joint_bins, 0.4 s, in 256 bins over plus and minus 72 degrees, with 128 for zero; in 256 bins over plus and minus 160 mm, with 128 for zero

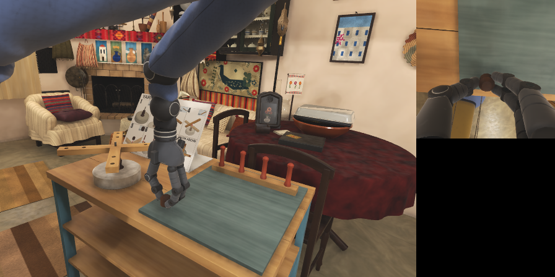R joints 118 29 -125 132 -59 5 -96, 558 -114 61, 0 0 -100, 21 -98 0, 22, tips 0 -23 176, 15 21 178, -15 23 178. Torso joints 633. Base. Camera 188 -628 446, 69 66 -31, 70 -71 5

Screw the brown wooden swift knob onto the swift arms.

134 118 137 125 127 140 119 12 128 130 127 128 126 128 128 126 127 128 128 128 128
